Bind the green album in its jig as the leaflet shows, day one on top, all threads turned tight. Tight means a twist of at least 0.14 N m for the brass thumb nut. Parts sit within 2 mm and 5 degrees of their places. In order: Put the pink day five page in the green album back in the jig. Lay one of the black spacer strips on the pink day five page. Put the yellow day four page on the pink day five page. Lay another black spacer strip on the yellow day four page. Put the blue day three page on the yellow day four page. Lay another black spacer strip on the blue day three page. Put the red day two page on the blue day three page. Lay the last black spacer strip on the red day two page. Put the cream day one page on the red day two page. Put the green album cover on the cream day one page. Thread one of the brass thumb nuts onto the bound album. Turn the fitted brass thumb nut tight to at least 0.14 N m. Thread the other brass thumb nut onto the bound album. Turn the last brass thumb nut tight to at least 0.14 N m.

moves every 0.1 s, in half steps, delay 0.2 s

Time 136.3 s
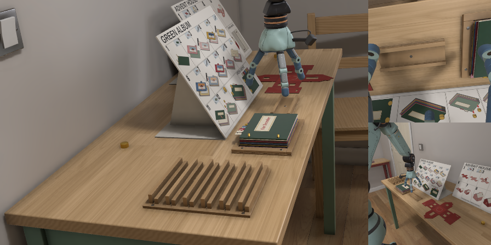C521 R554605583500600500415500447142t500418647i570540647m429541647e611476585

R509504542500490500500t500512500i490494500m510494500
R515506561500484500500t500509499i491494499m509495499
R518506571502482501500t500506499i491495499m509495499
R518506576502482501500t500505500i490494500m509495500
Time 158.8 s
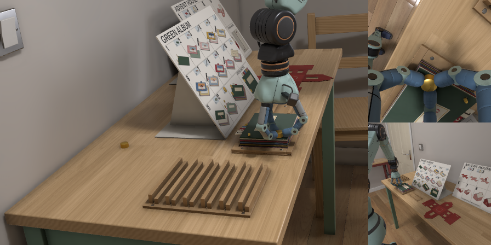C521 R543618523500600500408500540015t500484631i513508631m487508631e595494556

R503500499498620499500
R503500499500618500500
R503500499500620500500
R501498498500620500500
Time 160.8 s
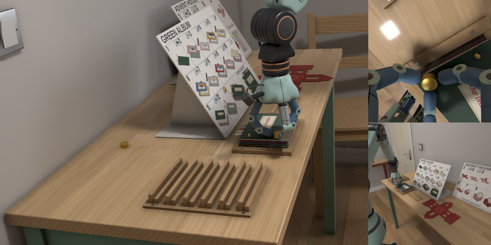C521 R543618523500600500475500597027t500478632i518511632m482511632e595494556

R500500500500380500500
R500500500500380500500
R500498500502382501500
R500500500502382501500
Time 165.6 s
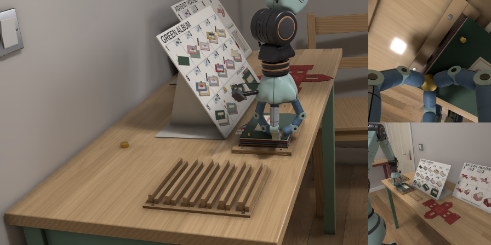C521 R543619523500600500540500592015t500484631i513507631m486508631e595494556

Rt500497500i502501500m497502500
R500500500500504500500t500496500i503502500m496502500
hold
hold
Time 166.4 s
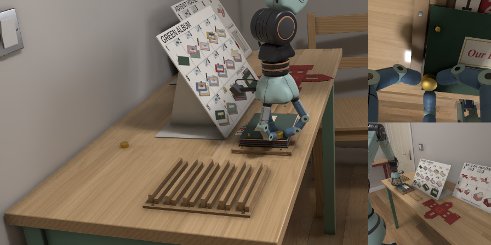C521 R543618523500600500568500573025t500479631i517509632m482510632e595494556

R500500500502382501500
R500500500500380500500
R500500500500380500500
R500500500500382500500
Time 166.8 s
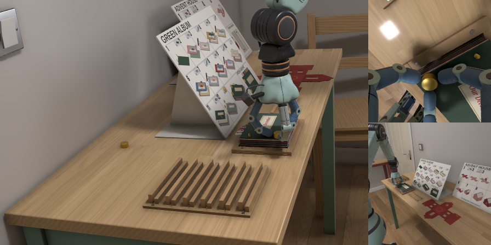C521 R543618523500600500476500597027t500478632i519510633m481511633e595494556

R500500500500380500500
R500500500500380500500
R500500500502380501500
R500500500502380501500
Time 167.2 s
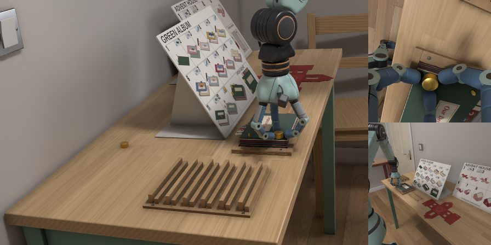C521 R543618523500600500409500542027t500478632i519511633m481511633e595494556

R500500500500380500500
R500500500500380500500
R500500500502380501500
R500500500502380501500
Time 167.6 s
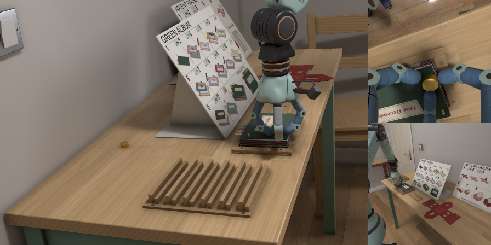C521 R543618523500600500411500455027t500478632i519511633m481511633e595494556

R500500500502382501500
R500500500500380500500
R500500500500380500500
R500500500502382501500
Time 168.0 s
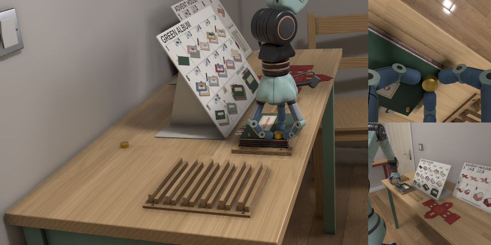C521 R543618523500600500480500402027t500478632i519511633m481511633e595493556

R500500500502380501500
R500500500502380501500
R500500500500380500500
R500500500500382500500t500505500i496498500m504497500
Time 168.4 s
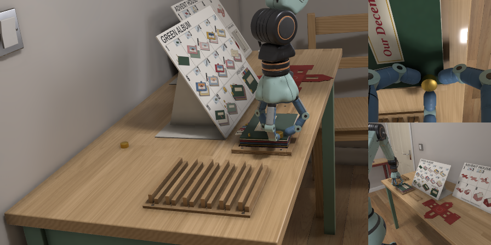C521 R543618523500600500564500423027t500478632i519511633m481511633e595494556

R500500500502380501500
R500500500502386501500t500505500i495498500m504497500
R500500500500424500500t500501500i496498500m504498500
Rt500504497i493496495m507496495
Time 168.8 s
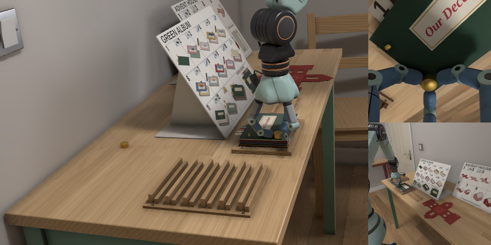C521 R543618523500600500600500503021t500482633i516509633m484509633e595494556

R500500500500536500500t500510493i487492489m515492488
R500500500500590500500t500514490i483489484m519490483
R500500500500614500500i484490486m517490485
R500498500498620499500m517490486
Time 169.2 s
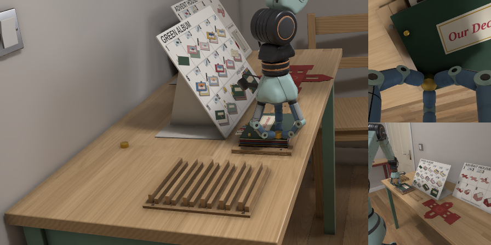C521 R543618523500600500595500532017t500483632i513508632m486508632e595494556

R500498500498620499500t500512492
R500500500500620500500
R500500500500620500500
R500500500500620500500
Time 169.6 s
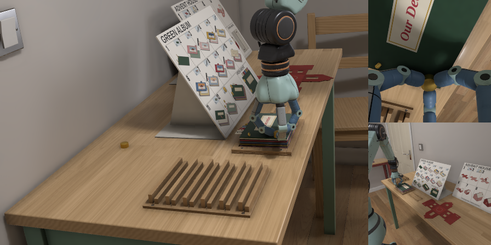C521 R543618523500600500581499441015t500484631i513508631m487508631e595494556

R499498502500618500500
R499498502500620500500
R501498503500620500500i484491487m516490487
R502500501500620500500
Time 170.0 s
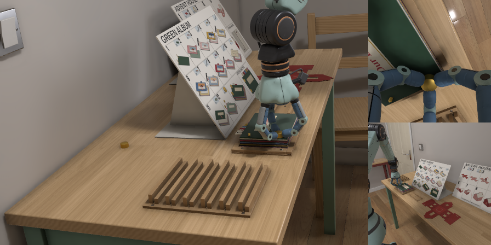C521 R543619523500600500505500400015t500484631i513508631m487508631e595494556

R502500501500620500500
R502500501498618499500
R502500501498618499500
R502500501500620500500
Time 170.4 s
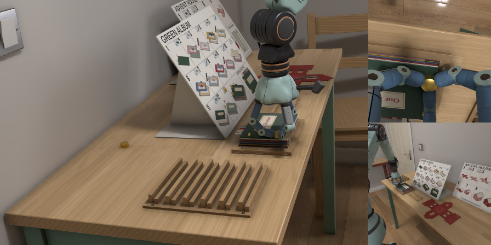C521 R543619523500600500424500435015t500484631i513508631m487508632e595494556

R502500501500620500500
R502498501500620500500
R502498501500620500500
R502500501498618499500
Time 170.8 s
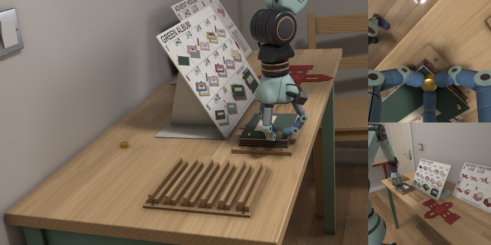C521 R543619523500600500402500518015t500484631i513508631m487508632e595494556

R503500499498620499500
R503500499500620500500
R501498498500618500500t500511493i485491488m515490487
R501498498498618499500
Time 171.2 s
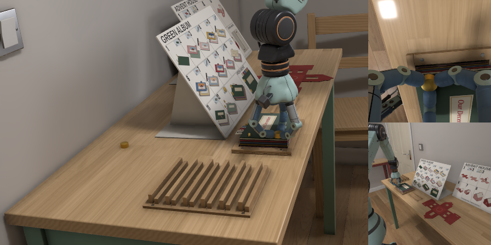C521 R543619523500600500453500588015t500484631i513508631m487508631e595494556

R500500500498620499500
R500500500500614500500t500508495i488493491m512492491
R500500500500576500500t500503498i496497497m504497497
R500498500500540500500t500499500i501500500m499501500
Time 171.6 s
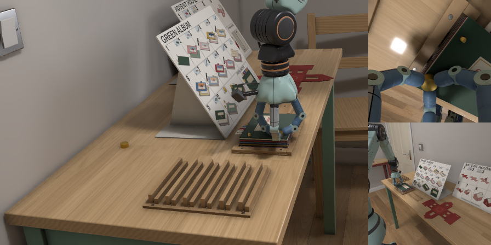C521 R543619523500600500530500596015t500484631i513508631m487508631e595494556

Rt500497500i503502500m497502500
Rt500496500i503502500m497502500
R500500500500500500500
Ri502501500m498501500
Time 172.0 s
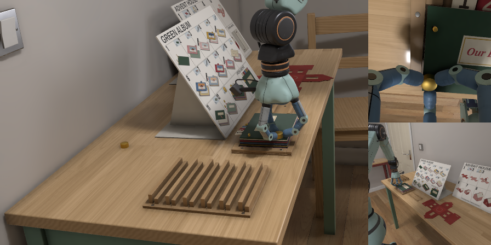C521 R543619523500600500571500570019t500482632i515508632m485509632e595494556

R500500500500492500500i502501500m498501500
R500500500500450500500t500499501i502501501
R502500501500406500500m498500501
R502500501500384500500i501501501m499500501
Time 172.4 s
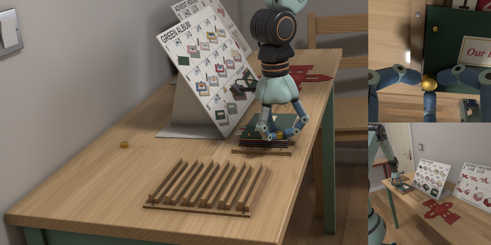C521 R543619523500600500570500572025t500479632i518510632m483510632e595494556

R500500500500382500500
R498500499500380500500
R500500500500380500500
R500500500500380500500
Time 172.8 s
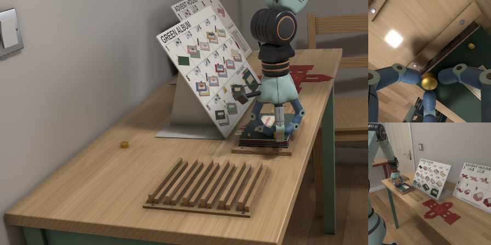C521 R544619523500600500499500600028t500478633i519511633m481511633e595494556

R500500500499380502500
R500500500501382503500
R500498500502382501500
R500500500503380499500
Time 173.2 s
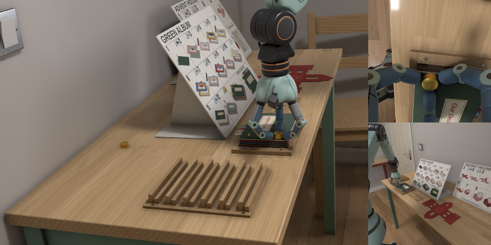C521 R543619523500600500420500561028t500478633i519511633m481511633e595494556

R500500500500382500500
R500500500500380500500
R500500500502380501500
R500500500502380501500
